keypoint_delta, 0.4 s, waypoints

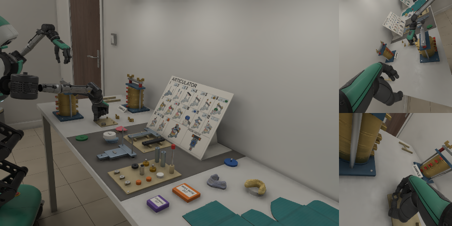R -359 506 1366, -1 100 1, 4 -1 100, 11, tips 17 27 106, 18 64 108, 6 44 74, -10 40 66, -21 39 59. L -659 250 1698, 0 100 -1, -95 0 32, 36, tips 15 -21 124, 24 -72 125, 7 -73 125, -10 -40 66, -21 -39 59. Base. Camera 513, 2 31 95, 100 -6 0

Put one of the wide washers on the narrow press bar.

R500500500500500504500500495t500503498i501497498m500500497r500500497l500500497 L500500500496500502504500499t500500500i500500500m500500500r500500499l500500500 B500500500
